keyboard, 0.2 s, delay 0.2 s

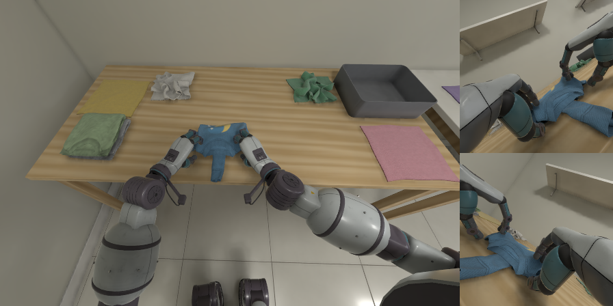R 43 556 377, -24 77 60, -29 -64 71, 44, tips 21 26 153, 30 90 155, 6 91 154. L -132 557 373, 23 77 59, -29 64 -72, 44, tips 21 -26 153, 30 -90 154, 6 -91 155. Base. Head -5 57. Camera 1385, 0 84 54, 100 0 0

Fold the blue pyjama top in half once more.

R> a2 f4 w3 L> d2 f4 w3 x1
